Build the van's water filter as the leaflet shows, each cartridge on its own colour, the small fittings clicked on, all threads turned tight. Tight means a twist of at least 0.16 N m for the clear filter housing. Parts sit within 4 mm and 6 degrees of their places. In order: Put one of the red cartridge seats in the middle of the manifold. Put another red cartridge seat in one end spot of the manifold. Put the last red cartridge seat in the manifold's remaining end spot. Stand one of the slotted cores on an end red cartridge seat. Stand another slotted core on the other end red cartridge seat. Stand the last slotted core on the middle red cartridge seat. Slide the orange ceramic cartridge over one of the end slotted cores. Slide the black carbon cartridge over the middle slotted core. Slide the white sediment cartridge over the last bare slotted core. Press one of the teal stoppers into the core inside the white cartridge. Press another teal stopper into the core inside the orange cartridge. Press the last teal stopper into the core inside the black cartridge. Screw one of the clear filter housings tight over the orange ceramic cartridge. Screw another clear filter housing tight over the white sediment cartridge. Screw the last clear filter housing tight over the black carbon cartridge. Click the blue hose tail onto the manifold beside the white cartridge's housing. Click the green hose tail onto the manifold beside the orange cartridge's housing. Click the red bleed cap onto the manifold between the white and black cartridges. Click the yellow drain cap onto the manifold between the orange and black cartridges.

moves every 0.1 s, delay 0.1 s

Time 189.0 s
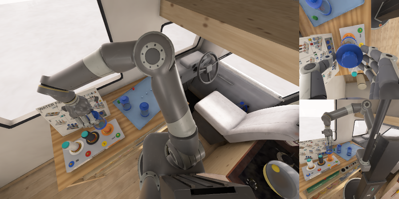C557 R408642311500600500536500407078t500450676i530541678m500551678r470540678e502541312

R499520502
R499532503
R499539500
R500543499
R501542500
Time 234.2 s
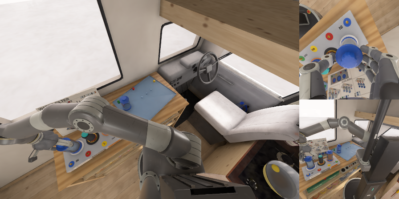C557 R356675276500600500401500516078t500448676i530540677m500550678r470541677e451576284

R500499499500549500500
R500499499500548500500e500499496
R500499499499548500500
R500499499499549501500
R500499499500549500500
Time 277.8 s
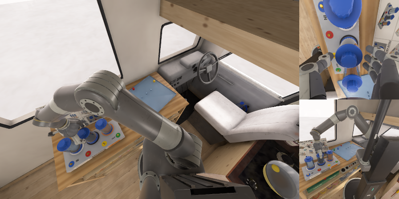C557 R382675294500600501449499586095t500440676i530557678m500558678r470558678e467554290

R500500500500451499500
R500499500500451500500
R501500501499451500500
R501500500500450500500
R500500500500450500500e503507515
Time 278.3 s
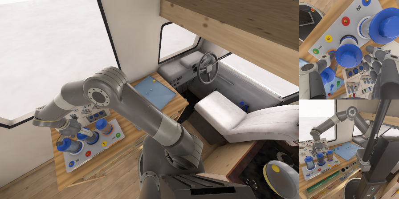C557 R382675294500600500402500517095t500440676i530557678m500558678r470558678e468557297

R500500500500451500500
R500500501500451500500
R501500500500451499500
R500499499500451499500
R500500500500451500500
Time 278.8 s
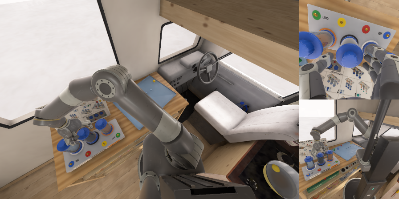C557 R382675294500600500437500422095t500440676i530557678m500558678r470558678e469560304

R501500500500451500500
R500500500500452500500
R500500500500456500500
R500500500500463500500
R500500500500474500500
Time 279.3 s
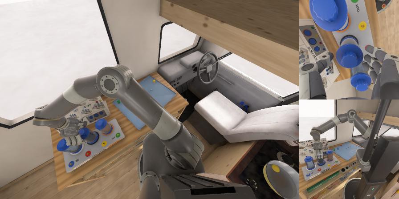C557 R382675294500600500524500403095t500440676i530557678m500558678r470558678e470563309

R500500500500484500500
R500500500500492500500
hold
hold
R501500500500501500500t500504500i500496500m500496500r500496500
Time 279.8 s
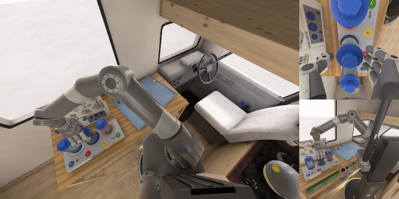C557 R382675294500600500551500414095t500440676i530557678m500558678r470558678e470564311

R501500500500502500500t500512500i500488500m500488500r500488500
R500499500500503500500i500488500m500488500r500488500
R500499499500505500500t500509500i500488500m500488500r500488500
R500500500500510500500t500499500i500488500m500501500r500488500
R500500500500517500500t500502500i500501500m500499500r500501500
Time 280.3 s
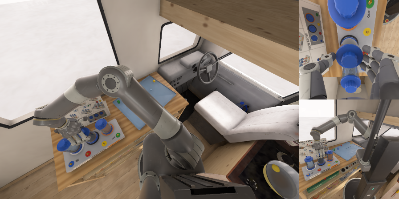C557 R382675294500600500546500411080t500448676i530546678m500551678r470546678e470564310

R500500500500527500500t500507499i500501499m500497499r500501499e500498498
R500500500500537500500t500512498i500500499m500493499r500500499
R500500500500544500500t500512498i500497499r500497499
R500499499500547500500t500513499i500495500m500490500r500495500
R500499499500549501500i500494500m500489500r500495500
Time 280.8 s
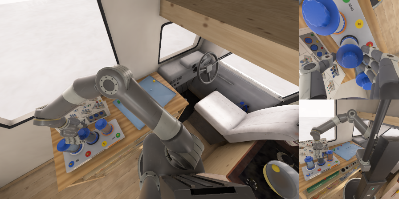C557 R382675294500600500489500401079t500450675i530543677m500552678r470543677e470562308

R499499500500550501500
R499499500500549500500i500496500
R499500500500549500500
R499500500500549500500
R499500500500549500500e498496491
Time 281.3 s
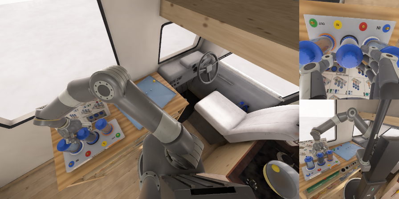C557 R382675294500600500413500451078t500449676i530541678m500551678r470542678e469558302

R499500501500549500500
R499500501500549500500
R499500501501550500500
R499500501501549500500
R499500501500549500500
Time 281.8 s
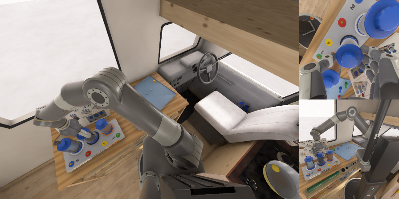C557 R382676294500600500410500543078t500449676i530541678m500551678r470541678e467556295

R499500501500549500500
R500500501500549500500
R500500502500549500500
R500500502501549500500
R500500501501549500500
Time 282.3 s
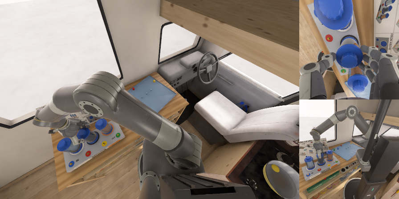C557 R382676294500600500474500597078t500449676i530541678m500551678r470541678e466554287

R500500502500549500500
R500500502500550500500
R500500501500550500500e498499488
R501500501501548500500
R501500501501543500500
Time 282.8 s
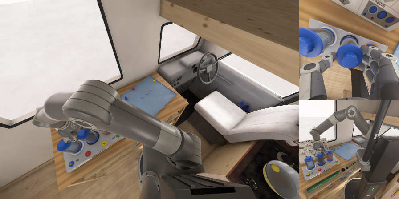C557 R382676294500600500572500570078t500450676i530541678m500551678r470542678e464553280

R501500501500537500500
R501500501500526500500
R501500501500516500500
R501500501500508500500
hold
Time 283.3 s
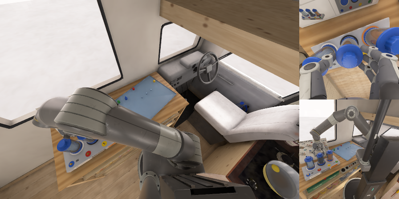C557 R382676294500600500598500519078t500449676i530541678m500551678r470542678e463553274

hold
R501500501500499500500t500510499i500497499m500493499r500498499
R501500501500497500500t500503500i500499500m500497500r500499500
R501500501500490500500t500499500i500501500m500501500r500501500
R501500501500482500500t500498500i500502500m500502500r500502500
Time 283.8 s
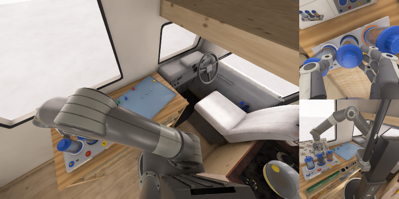C557 R382676294500600500598500518079t500449676i530542678m500551678r470542678e463554274

R501500500500472500500t500497500i500504500m500503500r500504500
R500500500500463500500t500496500i500505500m500505500r500505500
R500500500500456500500t500490500i500514500m500509500r500514500
R501499500500452500500i500513500m500505500
R501499499500451500500t500496500m500501500
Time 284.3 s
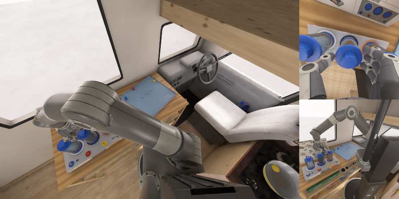C557 R382676294500600500566500575093t500442676i530551678m500558679r470552678e464554279

R500500499500451500500
R500500500500450500500
R500500500500450500500t500501500
R501500500500451500500t500501500
R501500500500451500500e503505518
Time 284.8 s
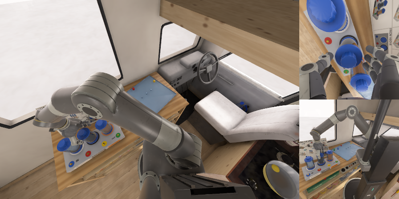C557 R382676294500600501485499599096t500439676i530557678m500558679r470557678e466554287

R500500500500451499500
R500500501500451499500
R500499500499450500500
R501500499499451500500
R501500500500451500500
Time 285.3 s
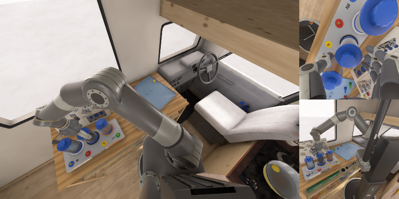C557 R382675294500600500407500536095t500440676i530557678m500558679r470557678e467556295

R500500500500451500500
R500500500500451500500
R500500500500451500500
R500500500500450500500
R500500500500451500500
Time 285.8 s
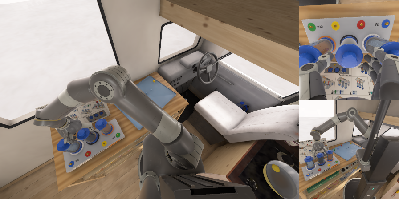C557 R382676294500600500417500444095t500440676i530557678m500558679r470557678e469559302

R501500500500451499500
R501500500500450500500
R500500500500451500500
R500499501501452500500
R500500500500456500500
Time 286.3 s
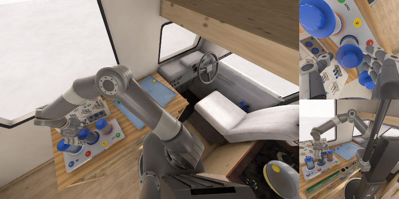C557 R382676294500600500489500401095t500440676i530557678m500558679r470557678e470562308

R500500500500463500500e501507510
R500500500500474500500
R500500499500484500500
R500500500500492500500
hold
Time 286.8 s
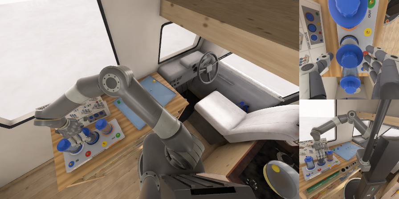C557 R382676294500600500550500413095t500440676i530557678m500558679r470557678e470565312

hold
hold
hold
R501500500500501500500t500508500i500491500m500493499r500491500
R501500500500502500500t500512500i500488500m500489499r500487500
R500499500500503500500i500488500m500489500r500488500
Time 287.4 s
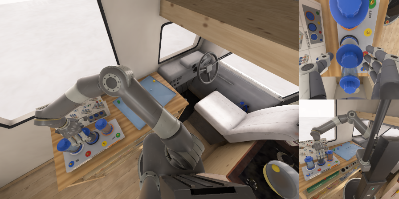C557 R382676294500600500550500414093t500441676i530556678m500557678r470556678e470565312

R500499499500505500500t500509500i500488500m500500501r500488500
R500500500500510500500t500498500i500488500m500501500r500489500
R500500500500517500500t500503500i500501500m500497500r500501500
R500500500500527500500t500508499i500502500m500493499r500501500
R500500501500537500500t500514498i500500499m500492499r500499499
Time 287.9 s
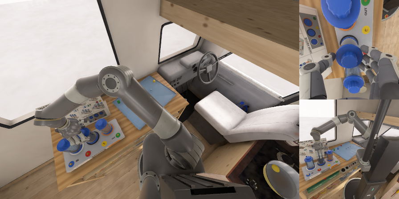C557 R382676294500600500535500406082t500447676i530541678m500552678r470542678e470564311

R500500500500544500500t500512498i500497499r500496499
R500500499500547500500t500513498i500494499m500490499r500494499
R500499499500549500500m500489500
R500499499500549500500
R499499500501549500500
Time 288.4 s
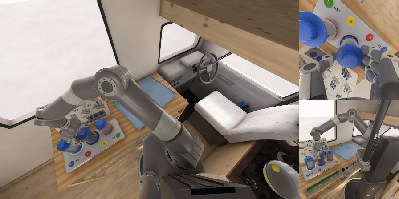C557 R382676294500600500453500412079t500450676i530542678m500552678r470542677e469561306

R499499500501549500500e498495491
R499499500500550500500
R499500501500551500500
R499499500501552500500
R499499501501552500500
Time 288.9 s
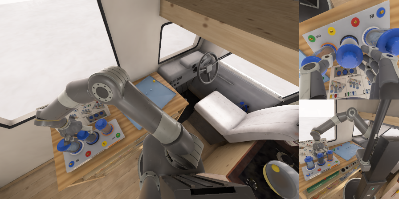C557 R382676294500600500401500489079t500449676i530542678m500551678r470541677e468558300

R499500501500552500500
R499499501500551500500
R499499501500551500500
R499500501500552500500
R500499501500552500500
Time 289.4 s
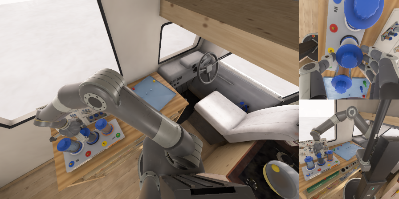C557 R382676294500600500437500578079t500449676i530541678m500551678r470541677e466556292

R500499501500552500500
R500500501500552500500
R500500501500551500500
R500499502500551500500
R500499501500552500500
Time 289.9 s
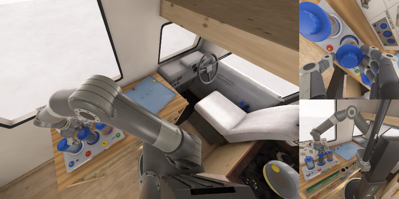C557 R382677294500600500532500595079t500449676i530541678m500551678r470541677e465554283

R500500501500546500500
R500499501500537500500e499500492
R501499501500529500500
R501499501500523500500
R501499501500519500500
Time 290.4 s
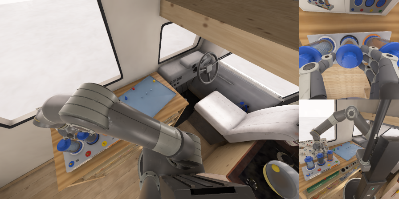C557 R382676294500600500588500548079t500449676i530541678m500551678r470542678e463554277

R501500500500516500500i500499500m500491499
R501500500500513500500
R501500500500511500500
R501500501500508500500
hold
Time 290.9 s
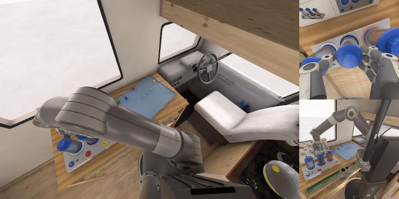C557 R382676294500600500598500518079t500449675i530541678m500551678r470543678e463554274

hold
R501501499500502500500t500509500m500494500r500496500
Rt500502500i500499500m500499500r500499500
Rt500499500i500501500m500501500r500501500
R501499499t500498500i500503500m500502500r500502500
R501489499t500497500i500505500m500504500r500504500
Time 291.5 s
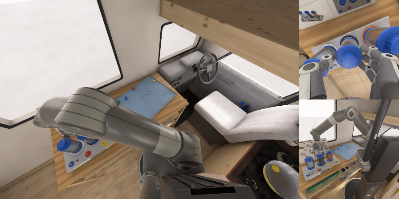C557 R382676294500600500599500515081t500448676i530540678m500552678r470543678e463554274

R500477500t500495500i500508500m500505500r500507500
R500471500t500491500i500516500m500509500r500513500
R500474500t500493500m500505500
R500484500t500496500m500501500r500508500
hold
